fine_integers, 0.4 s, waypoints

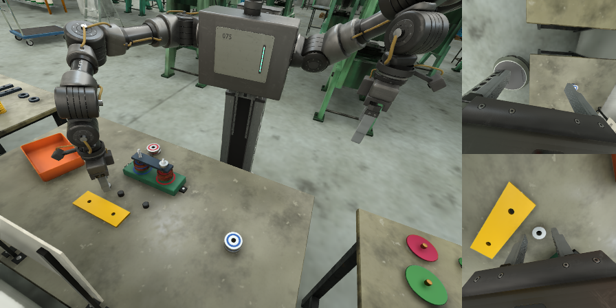R 616 -300 31, 0 0 -100, -69 -72 0, 49. L 441 390 338, 0 0 -100, 96 -28 0, 110. Base. Camera 984 183 612, -74 -16 -65, -28 95 10
61629,-29980,3146,-29161,11671,17,4924,44059,38957,33758,-25097,-18872,27,11000,0,0,0

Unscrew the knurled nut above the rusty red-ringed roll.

58727,-24485,9761,-24819,19285,17,4925,43994,38986,33773,-25103,-18877,19,11000,-16,0,-2
